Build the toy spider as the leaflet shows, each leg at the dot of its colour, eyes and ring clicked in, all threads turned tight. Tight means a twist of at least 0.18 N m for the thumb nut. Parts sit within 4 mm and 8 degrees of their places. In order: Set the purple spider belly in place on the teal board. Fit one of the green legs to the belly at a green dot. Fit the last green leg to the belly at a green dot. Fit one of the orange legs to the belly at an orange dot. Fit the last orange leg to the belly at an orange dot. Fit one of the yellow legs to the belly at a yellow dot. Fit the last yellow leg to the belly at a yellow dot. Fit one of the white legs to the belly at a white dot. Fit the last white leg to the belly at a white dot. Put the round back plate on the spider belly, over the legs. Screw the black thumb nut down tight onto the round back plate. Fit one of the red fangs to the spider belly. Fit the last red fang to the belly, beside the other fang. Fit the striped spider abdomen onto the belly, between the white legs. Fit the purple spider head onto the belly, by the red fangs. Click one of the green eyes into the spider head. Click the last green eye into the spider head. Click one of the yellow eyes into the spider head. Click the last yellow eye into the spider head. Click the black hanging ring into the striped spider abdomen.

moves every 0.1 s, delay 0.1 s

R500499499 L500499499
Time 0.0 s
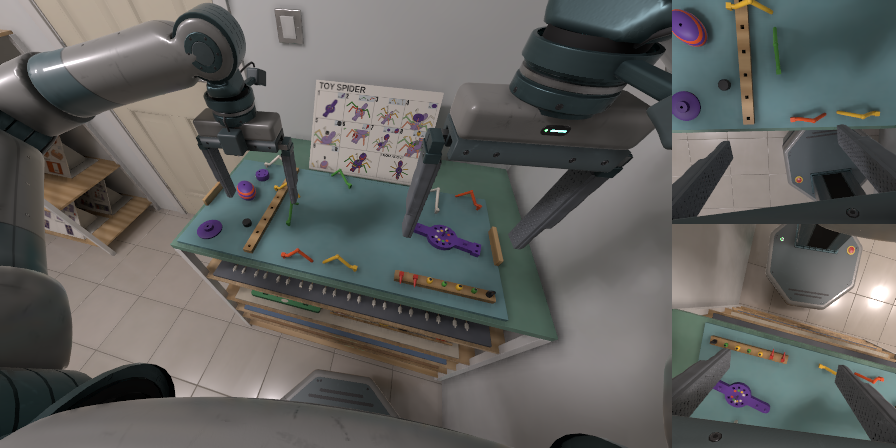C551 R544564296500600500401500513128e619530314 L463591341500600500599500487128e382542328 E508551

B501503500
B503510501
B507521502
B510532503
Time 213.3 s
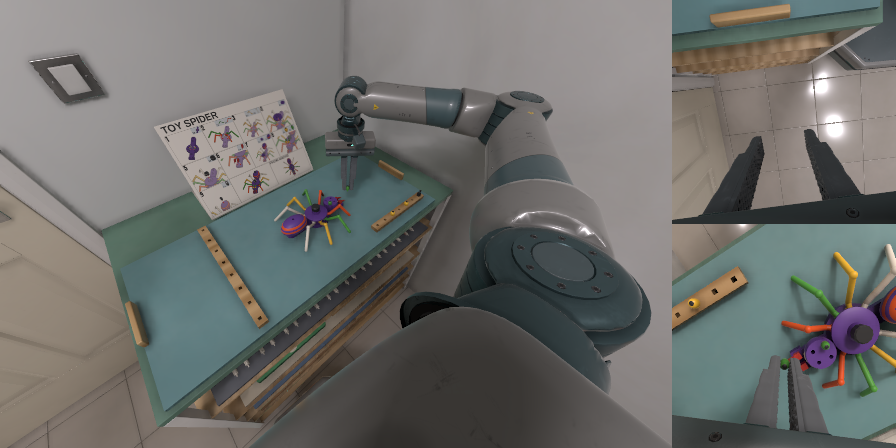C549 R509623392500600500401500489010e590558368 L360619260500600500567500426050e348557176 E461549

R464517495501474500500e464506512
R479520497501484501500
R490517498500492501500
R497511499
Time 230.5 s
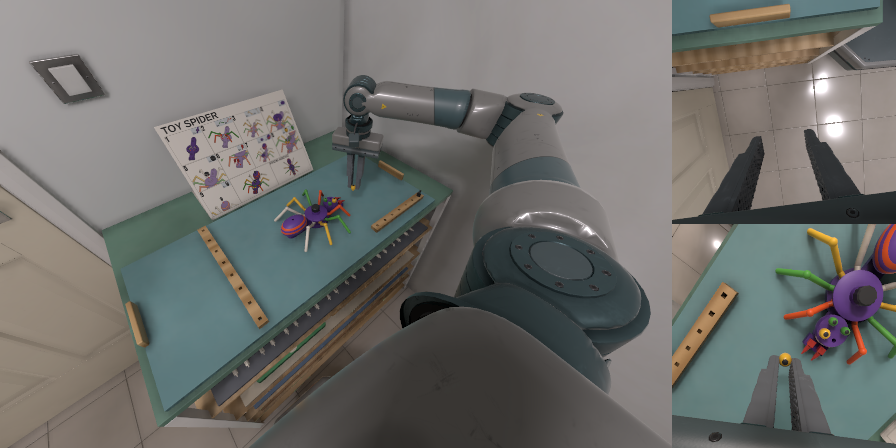C549 R514624395500600500404500529013e594559366 L360619260500600500567500426050e348557176 E461549

R462517500500482501500
R478520499501489501500e479507507
R489517499
R497510499
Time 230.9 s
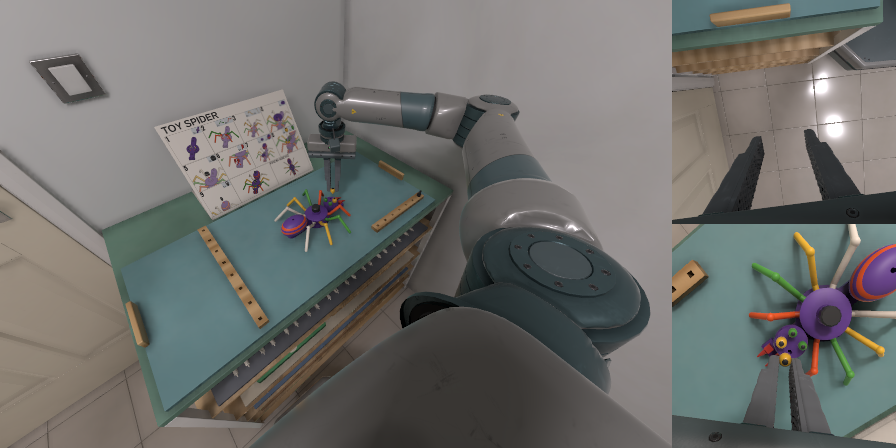C549 R499628395500600500400500505013e581562371 L361619260500600500567500426050e349557176 E461549

R499505499500499501500
hold
hold
hold
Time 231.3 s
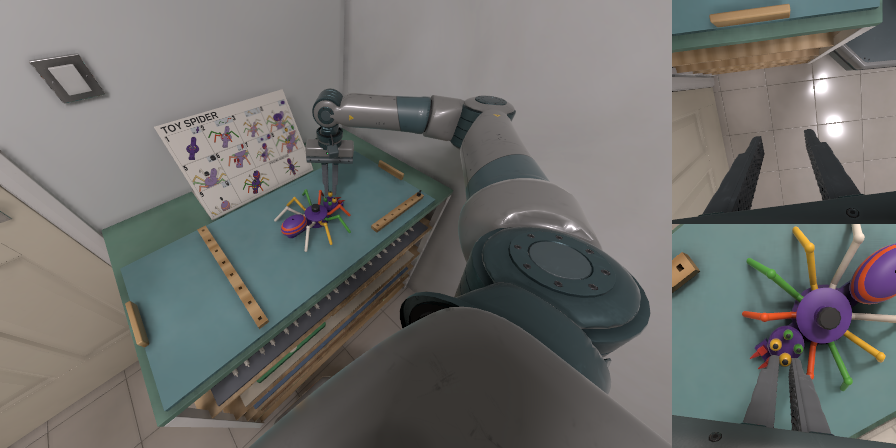C549 R498631395500600500400500503013e580562372 L361619260500600500567500426050e348557176 E461549

R501501500
R501503500500501499500
R501505500
R500506499
R500505499500500500500
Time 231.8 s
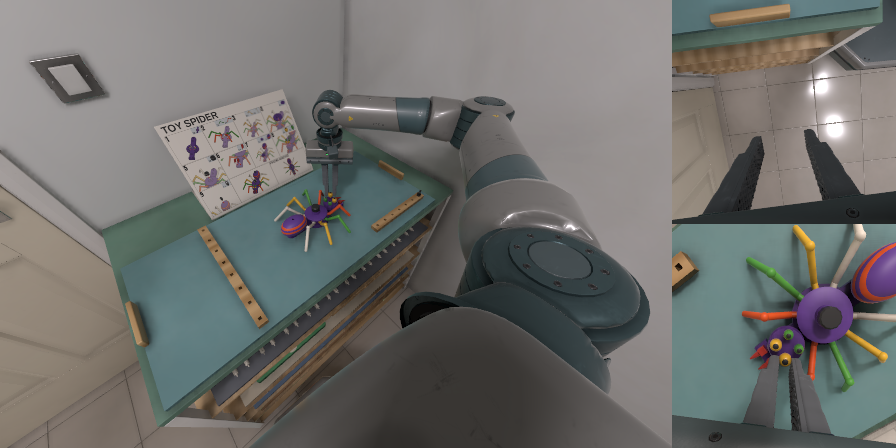C549 R498632395500600500400500504013e580562372 L361619260500600500567500426050e348557176 E461549

R500505499
hold
hold
hold
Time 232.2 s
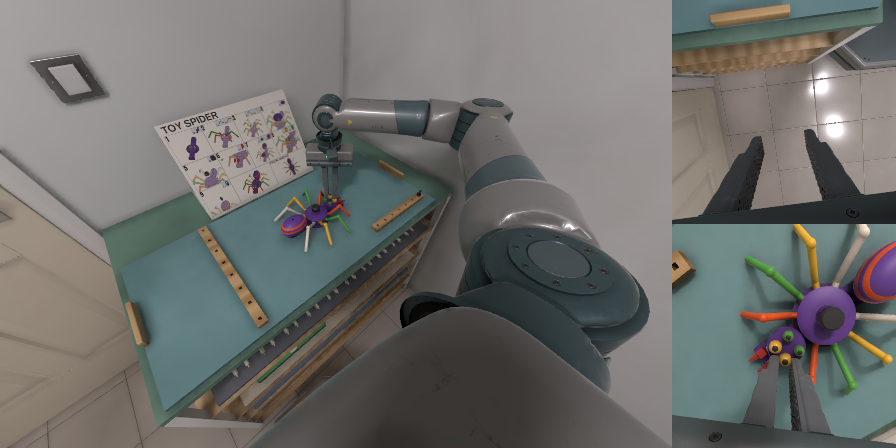C549 R498634395500600500400500504013e580563372 L361619260500600500567500426050e348557176 E461549

hold
R501501499
R501504499
R501506499
R501508500
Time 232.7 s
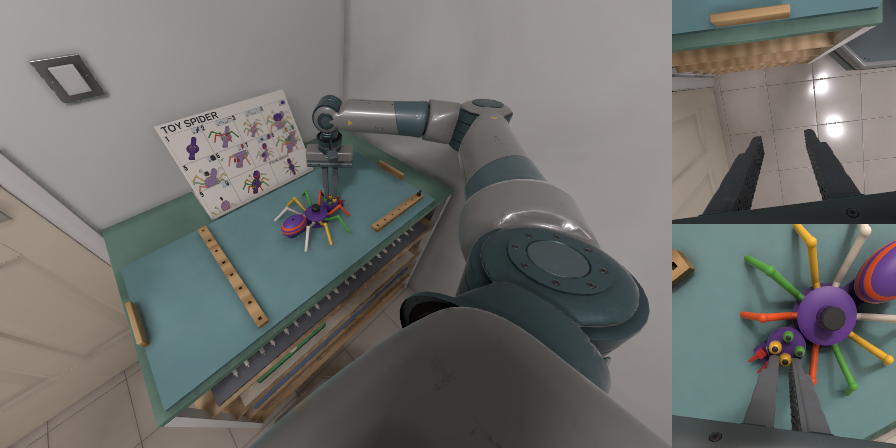C549 R498635395500600500400500504013e580563372 L361619260500600500567500426050e348557176 E461549

hold
hold
hold
R501507499
hold
